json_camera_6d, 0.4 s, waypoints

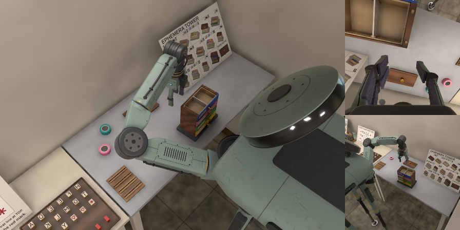R 10 -76 1292, 0 59 81, -45 72 -53, 61. Base. Camera 2005, 0 -59 -81
{"arm": {"position": [0.010, -0.076, 1.292], "rotation": [0.891, 0.366, -0.269, -0.454, 0.718, -0.527], "gripper": 0.061}, "base": [0.000, 0.000, 0.000]}

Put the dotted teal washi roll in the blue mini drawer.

{"arm": {"position": [-0.130, -0.035, 1.323], "rotation": [0.977, 0.177, -0.120, -0.214, 0.786, -0.580], "gripper": 0.060}, "base": [0.000, 0.000, 0.000]}
